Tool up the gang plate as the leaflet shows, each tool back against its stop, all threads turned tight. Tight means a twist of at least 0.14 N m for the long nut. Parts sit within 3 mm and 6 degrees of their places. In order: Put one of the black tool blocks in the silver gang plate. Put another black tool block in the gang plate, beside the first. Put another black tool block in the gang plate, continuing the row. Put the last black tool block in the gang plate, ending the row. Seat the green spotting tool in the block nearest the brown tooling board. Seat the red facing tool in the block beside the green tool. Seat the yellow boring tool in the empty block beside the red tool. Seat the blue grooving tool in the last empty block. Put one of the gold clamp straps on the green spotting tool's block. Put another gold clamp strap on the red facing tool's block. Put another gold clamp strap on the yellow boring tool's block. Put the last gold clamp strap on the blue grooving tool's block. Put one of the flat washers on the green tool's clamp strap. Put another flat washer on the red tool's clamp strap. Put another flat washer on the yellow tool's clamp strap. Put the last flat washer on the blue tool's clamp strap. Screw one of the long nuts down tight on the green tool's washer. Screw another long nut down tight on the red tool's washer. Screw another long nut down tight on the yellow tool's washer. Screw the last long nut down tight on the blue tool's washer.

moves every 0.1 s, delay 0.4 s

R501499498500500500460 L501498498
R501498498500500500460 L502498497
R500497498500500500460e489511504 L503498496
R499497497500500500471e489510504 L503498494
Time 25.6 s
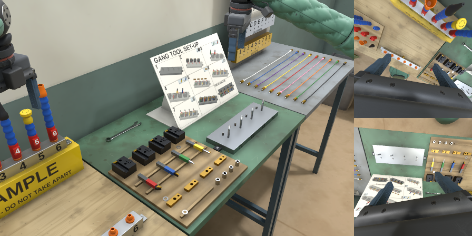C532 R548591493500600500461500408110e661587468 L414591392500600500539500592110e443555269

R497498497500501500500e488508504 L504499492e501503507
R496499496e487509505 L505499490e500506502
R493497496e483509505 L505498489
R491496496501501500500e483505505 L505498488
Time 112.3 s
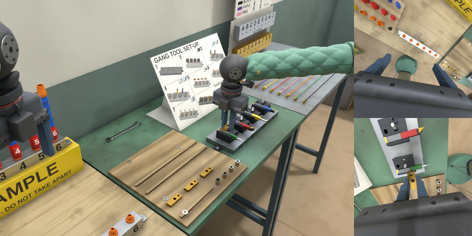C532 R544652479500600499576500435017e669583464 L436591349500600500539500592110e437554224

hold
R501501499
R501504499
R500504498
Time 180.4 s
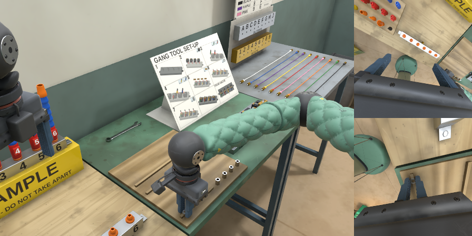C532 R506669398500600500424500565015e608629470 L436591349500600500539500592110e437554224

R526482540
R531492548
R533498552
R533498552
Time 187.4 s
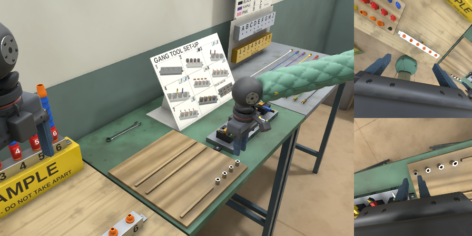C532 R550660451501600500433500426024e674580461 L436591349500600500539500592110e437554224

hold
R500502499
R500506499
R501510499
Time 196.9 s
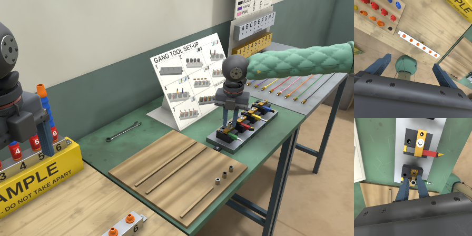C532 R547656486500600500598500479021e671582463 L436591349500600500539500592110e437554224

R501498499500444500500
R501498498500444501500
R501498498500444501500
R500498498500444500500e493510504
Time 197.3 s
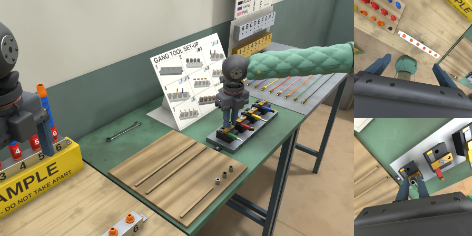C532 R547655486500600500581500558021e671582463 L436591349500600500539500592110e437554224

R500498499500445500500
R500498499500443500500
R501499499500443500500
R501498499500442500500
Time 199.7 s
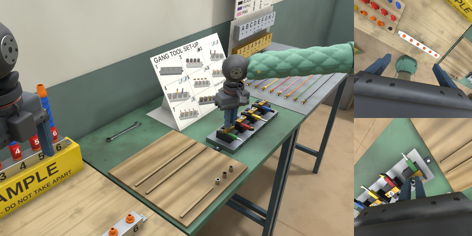C532 R547656486500600500405500469012e671582463 L436591349500600500539500592110e437554224

R500499499500555500500
R500499499500556500500
R500499499500556500500
R500499499500556500500
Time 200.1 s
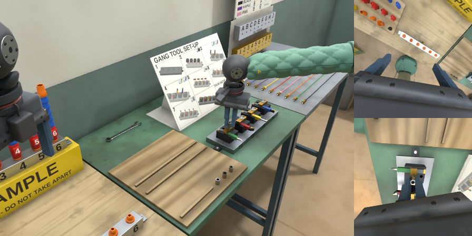C532 R547656486500600500413500550012e671582463 L436591349500600500539500592110e437554224

R500499499500557500500
R500499499500557500500
R500499499500555500500
R500499499500556500500
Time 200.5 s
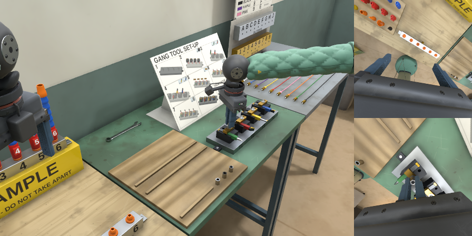C532 R547656486500600500477500597012e671582463 L436591349500600500539500592110e437554224

R500499499500557500500e495508503
R500499499500556500500
R500499499500556500500
R500499499500556500500
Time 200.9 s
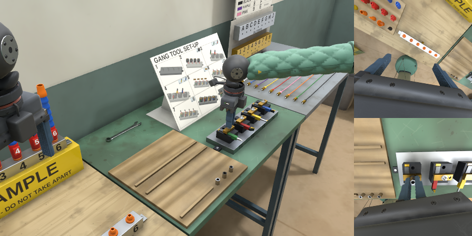C532 R547656486500600500556500583012e671582463 L436591349500600500539500592110e437554224

R500499499500557500500
R501499499500557500500
R501499499500557500500
R501499499500556500500
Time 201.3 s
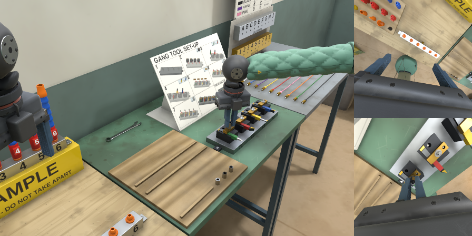C532 R547656486500600500599500514012e671582463 L436591349500600500539500592110e437554224

R501499499500546500510
R501499499500524500500
Re494512504
hold
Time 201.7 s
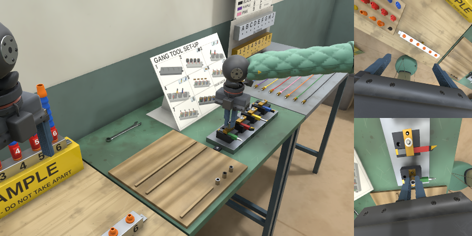C532 R547656486500600500577500436012e671582463 L436591349500600500539500592110e437554224

hold
hold
hold
hold
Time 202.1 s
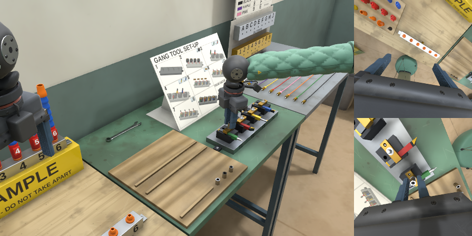C532 R547656486500600500543500410022e671582463 L436591349500600500539500592110e437554224

hold
R501498499500477500500
R501498499500453500500
R500498499500443500500
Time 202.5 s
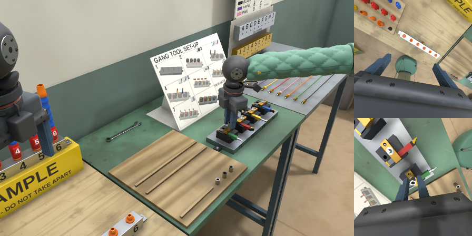C532 R547656486500600500544500410022e671583463 L436591349500600500539500592110e437554224

R500498499500444500500
R500498499500444500500
R501498499501446500500
R501498498501446501500
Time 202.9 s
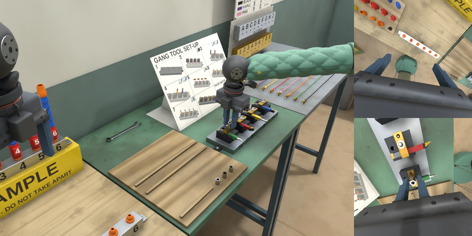C532 R547656486500600500578500437022e671583463 L436591349500600500539500592110e437554224

R501498498500445500500
R501498499500445500500
R500498499500446500500
R500498499500447500500
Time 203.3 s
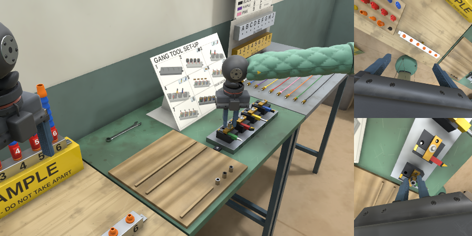C532 R547656486500600500599500513022e671583463 L436591349500600500539500592110e437554224

R500498498500446500500
R501498499500445500500
R501498499500445500500
R501498499500445500500e496509503
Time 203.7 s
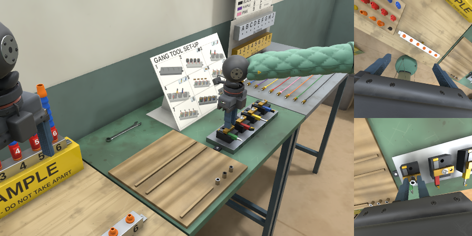C532 R547656486500600500559500581022e671582463 L436591349500600500539500592110e437554224

R501498498500443500500
R500498499500443500500
R500498499500443500500
R501498499500444500500
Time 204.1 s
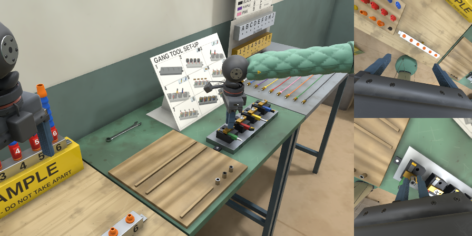C532 R547656486500600500483500599022e671582463 L436591349500600500539500592110e437554224

R501498498500444500500
R501498498500444500500
R501498499500444500500
R500498499500443500500
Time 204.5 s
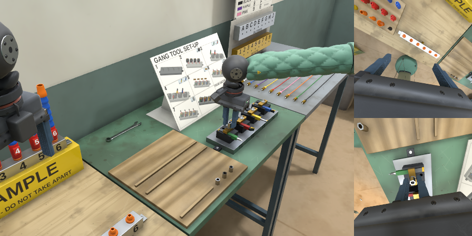C532 R547656486500600500415500552022e671583463 L436591349500600500539500592110e437554224

R500498499500444500500
R501498499500443500500
R501498499500455500478
R500498498500476500500
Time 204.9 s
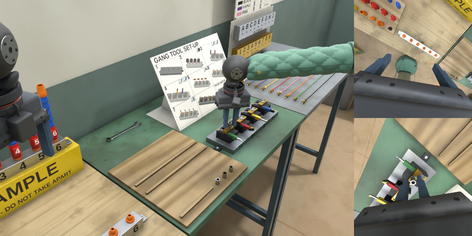C532 R547656486500600500404500472022e671582463 L436591349500600500539500592110e437554224

R500498498500493500500
hold
hold
R501498499
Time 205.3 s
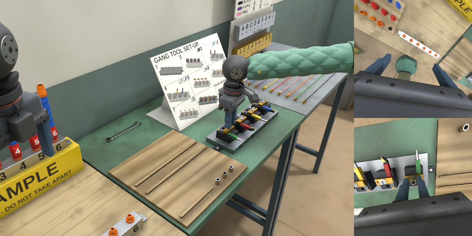C532 R547656486500600500446500416022e671582463 L436591349500600500539500592110e437554224

R501498499500511500500
R501498499500532500500e493510504
R501498499500550500500
R501498499500557500500
R501498499500556500500
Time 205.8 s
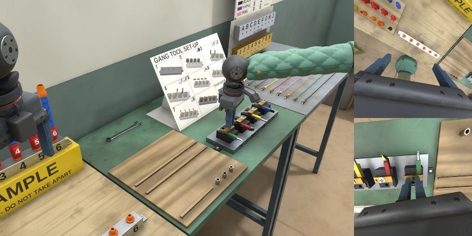C532 R547656486500600500447500415012e671582463 L436591349500600500539500592110e437554224

R501498499500556500500
R501498499500557500500
R501498499500558500500
R501498499500558500500
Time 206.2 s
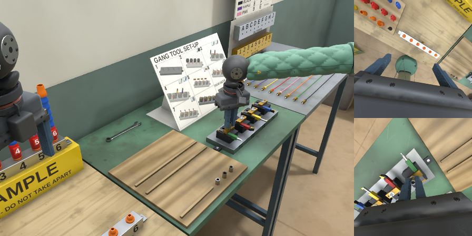C532 R547656486500600500404500471012e671583463 L436591349500600500539500592110e437554224

R500498499500556500500
R500498499500556500500
R500498499500556500500
R501498499500558500500e495509503
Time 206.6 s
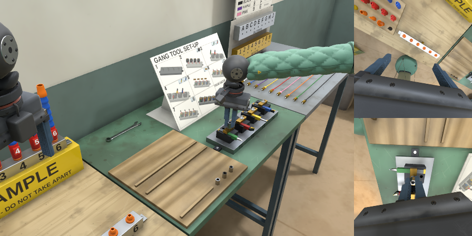C532 R547656486500600500415500552012e671582463 L436591349500600500539500592110e437554224

R501498499500556500500
R500498499500554500500
R500498499500554500500
R500498499500555500500
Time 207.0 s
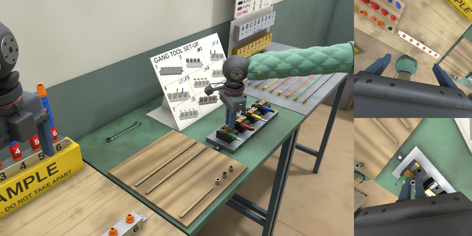C532 R547656486500600500481500598012e671582463 L436591349500600500539500592110e437554224

R500498499500555500500
R501498499500554500500
R501498499500553500500
R501498499500554500500
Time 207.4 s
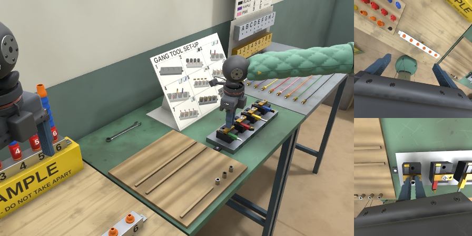C532 R547656486500600500558500581012e671583463 L436591349500600500539500592110e437554224

R500498499500555500500
R500498499500554500500
R501498499500555500500
R501498499500554500500e495508503
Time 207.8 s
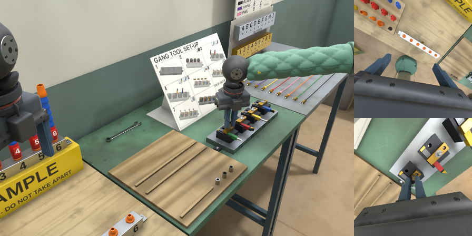C532 R547656486500600500599500515012e671582463 L436591349500600500539500592110e437554224

R501498499500556500510
R501498499500540500500
R501498499500518500500
hold
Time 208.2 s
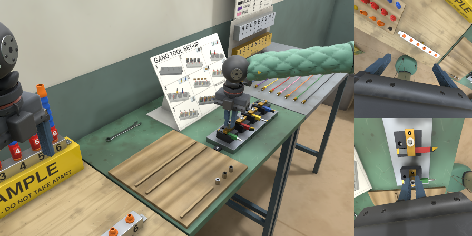C532 R547656486500600500579500439012e671582463 L436591349500600500539500592110e437554224

hold
hold
R500498499500477500500
R500498499500454500500
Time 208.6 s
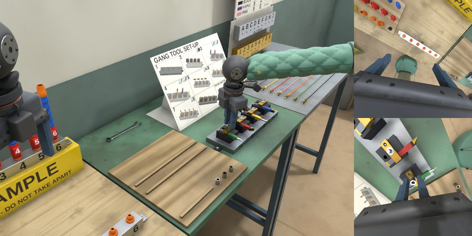C532 R547656486500600500544500410022e671582463 L436591349500600500539500592110e437554224

R501499498501445500500
R501498498501444500500
R500497499500444500500
R500498499500444500500
R501499499500443500500e496508503
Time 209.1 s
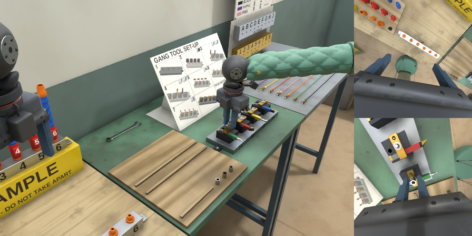C532 R547656486500600500571500429022e671582463 L436591349500600500539500592110e437554224

R501498499500444500500
R500497499500444501500
R501499498500444500500
R501498498500444500500
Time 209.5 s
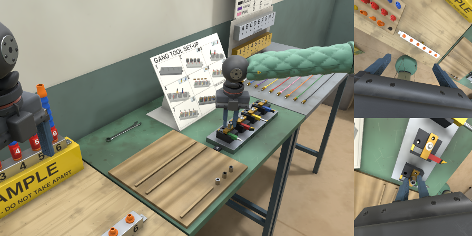C532 R547656486500600500600500504022e671582463 L436591349500600500539500592110e437554224

R500498499500443500500
R500498499500443500500
R501498499500445500500
R501498499500445500500
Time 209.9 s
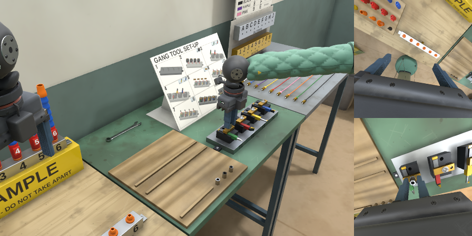C532 R547656486500600500564500577022e671582463 L436591349500600500539500592110e437554224

R501498499500444500500e496508503
R500498498500443500500
R500498498500443500500
R501498499500444500500
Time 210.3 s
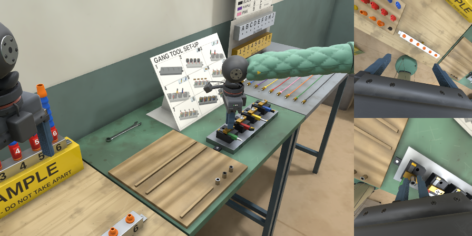C532 R547656486500600500486500599022e671582463 L436591349500600500539500592110e437554224

R501498499500443500500
R501498499500443500500
R501498499500445500500
R501498499500443500500
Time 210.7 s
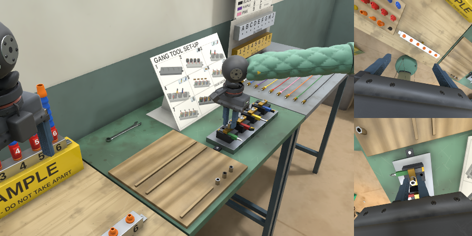C532 R547656486500600500418500557022e671583463 L436591349500600500539500592110e437554224

R501498499500444500500
R500498498500445500478e493510504
R500498499500463500500
R500498499500484500500
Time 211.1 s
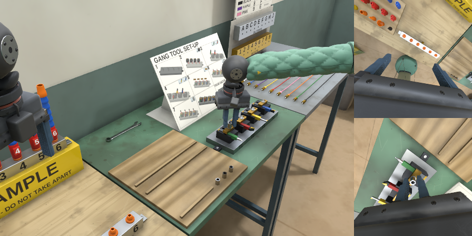C532 R547656486500600500403500477022e671582463 L436591349500600500539500592110e437554224

hold
R501498499500502500500
R501498499500519500500
R501498499500541500500
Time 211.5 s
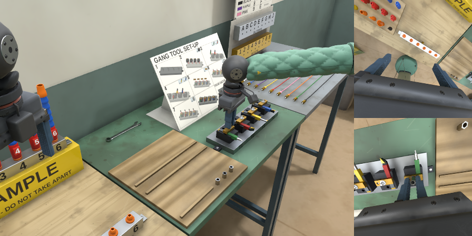C532 R547656486500600500443500418012e671583463 L436591349500600500539500592110e437554224

R501498499500554500500
R501498499500556500500
R501498499500557500500
R501498499500555500500
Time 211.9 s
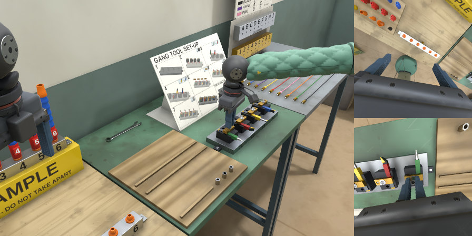C532 R547656486500600500437500423012e671583463 L436591349500600500539500592110e437554224

R501498499500556500500
R500498499500556500500
R500498499500558500500
R500498499500557500500
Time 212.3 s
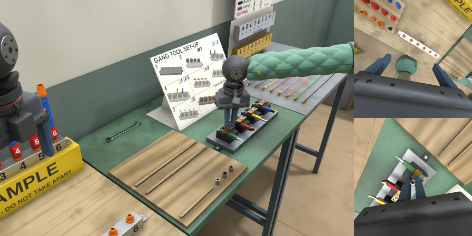C532 R547656486500600500400500492012e671582463 L436591349500600500539500592110e437554224

R500498499500556500500e493510504
R500498499500557500500
R500498499500555500500
R500498499500557500500
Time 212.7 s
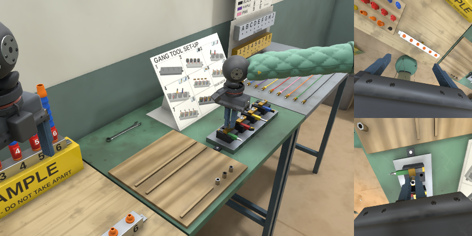C532 R547656486500600500428500569012e671582463 L436591349500600500539500592110e437554224

R500498499500557500500
R500498499500557500500
R500498499500557500500
R500498499500557500500
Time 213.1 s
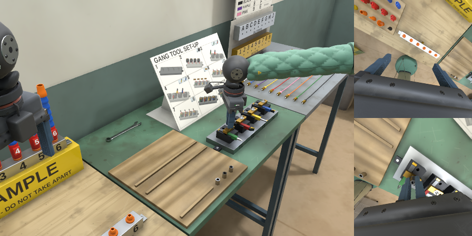C532 R547656486500600500501500600012e671583463 L436591349500600500539500592110e437554224

R500498499500557500500
R500498499500557500500
R500498499500557500500
R501498499500556500500e495508503
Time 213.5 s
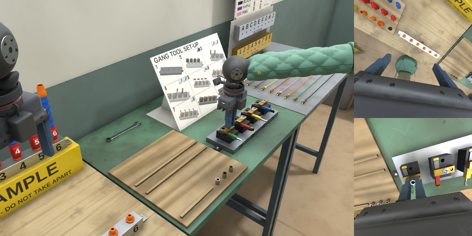C532 R547656486500600500575500566012e671582463 L436591349500600500539500592110e437554224

R501498499500555500500
R501498499500556500500
R501498499500556500510
R501498499500542500500
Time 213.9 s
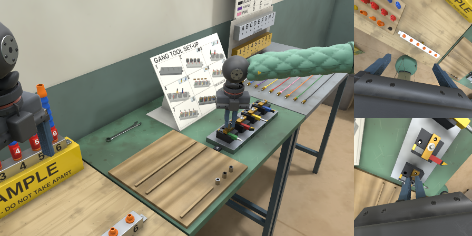C532 R547656486500600500599500488012e671582463 L436591349500600500539500592110e437554224

R501498499500520500500
hold
hold
hold
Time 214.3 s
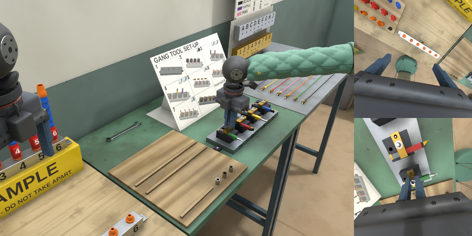C532 R547656486500600500559500419012e671582463 L436591349500600500539500592110e437554224

R500498499500477500500
R500498499500455500500
R500498499500447500500
R501499498500447500500
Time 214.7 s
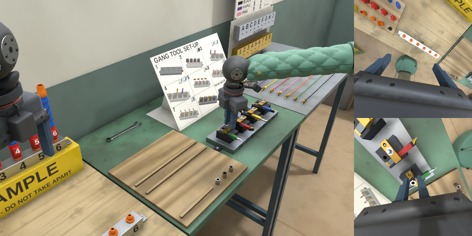C532 R547656486500600500544500410022e671582463 L436591349500600500539500592110e437554224

R501499498500445500500
R501498499500445500500e496508503
R500497499500446500500
R500498499500446501500
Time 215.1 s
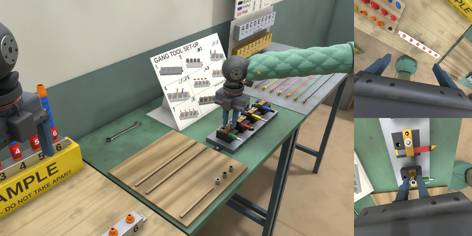C532 R547656486500600500587500451022e671582463 L436591349500600500539500592110e437554224

R501499499500446500500
R501498499501445500500
R501498498500445501500
R501498498500445501500
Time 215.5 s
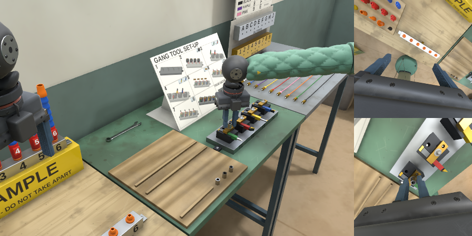C532 R547656486500600500596500529022e671583463 L436591349500600500539500592110e437554224

R501498499500447500500
R500498499500445500500
R500498499500446500500e493510504
R501498499500446500500
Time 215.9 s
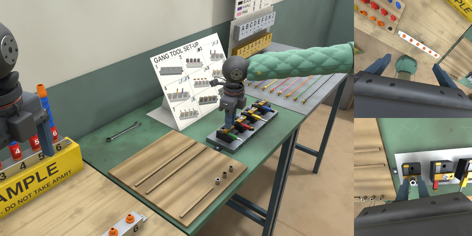C532 R547656486500600500545501589022e671582463 L436591349500600500539500592110e437554224

R501498499500447500500
R501498498500445500500
R500498498500445500500
R501498499500446500500
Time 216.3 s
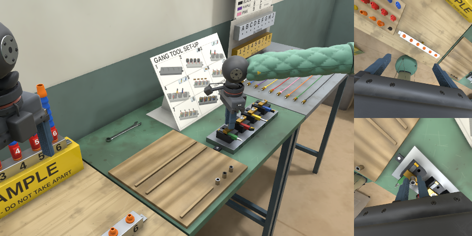C532 R547656486500600499467500594022e671583463 L436591349500600500539500592110e437554224

R501498499500445500500
R501498499500445501500
R500498499500447501500
R501498499500446500500
